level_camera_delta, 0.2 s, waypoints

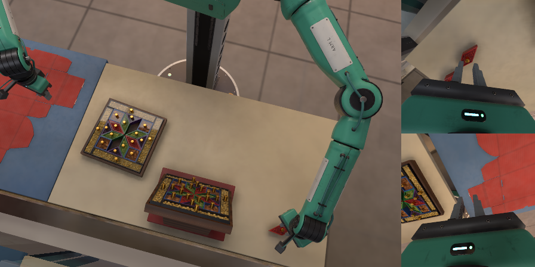R -514 986 487, 0 100 0, -91 0 42, 24. L 355 1065 28, 0 100 0, -49 0 87, 24. Base. Camera 1139, 5 94 33, 100 -5 0

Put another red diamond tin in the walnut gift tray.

R500500500 L498500499 B500500500
